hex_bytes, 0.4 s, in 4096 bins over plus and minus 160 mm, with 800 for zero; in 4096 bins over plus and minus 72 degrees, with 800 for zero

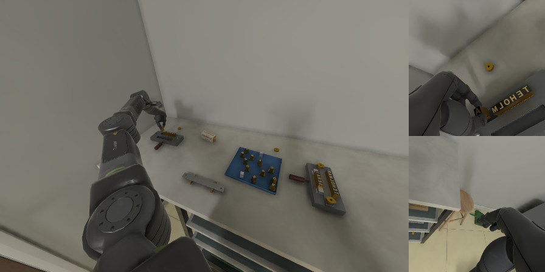R 457 260 -247, 0 100 0, 82 0 57, 96, tips 15 -12 123, 21 106 124, 4 106 125, -13 107 122, -28 104 102. L -297 425 740, -6 99 -13, -39 -14 -91, 2, tips 16 -35 124, 16 -58 125, 7 -45 63, -10 -42 56, -22 -42 51. Base. Head 56 32. Camera 502, -4 57 82, 100 7 0

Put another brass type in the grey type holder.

8007FB7FF80080080000080080080080080080080080080080080080080080080081480285F81280A802FF1800800800800800800800800800800800800800800800800800800800800
